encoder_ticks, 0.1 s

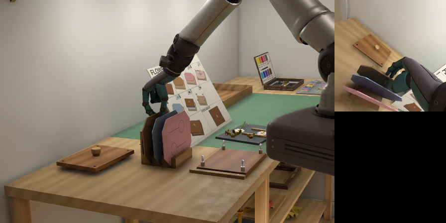R joints 7 51 2 75 31 27 -54, 703 1 150, -5 -3 -100, 92 39 -6, 14, tips 15 32 125, 24 61 125, 6 61 126, -10 40 66, -22 39 59. Torso joints 790. Base. Camera -525 971 505, 75 -62 -22, -64 -77 -4
2127,2633,2076,2903,2403,2350,1436,14,15,32,125,24,61,125,6,61,126,-10,40,66,-22,39,59,790,0,0,2048

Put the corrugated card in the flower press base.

2127,2634,2077,2903,2403,2349,1435,7,15,38,125,24,56,125,6,56,126,-10,40,66,-22,39,60,790,0,0,2048
